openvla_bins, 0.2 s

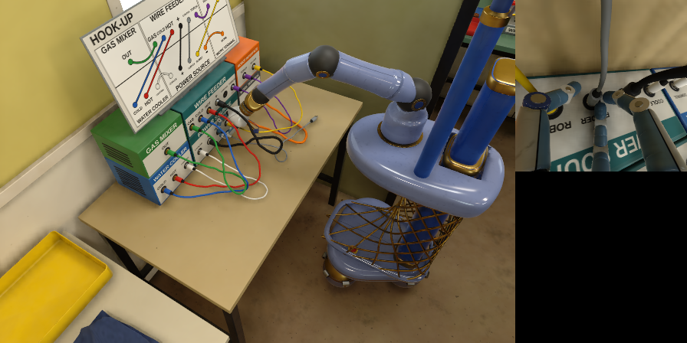R -146 -162 1504, -65 51 57, -59 15 -80, 27, tips 0 -41 148, 10 6 147, -11 5 147. Base. Camera 1911, -4 -64 -76

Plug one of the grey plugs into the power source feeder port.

135 122 120 114 122 134 69 128 128 128 128 128 128 129 129 129 128 128 128
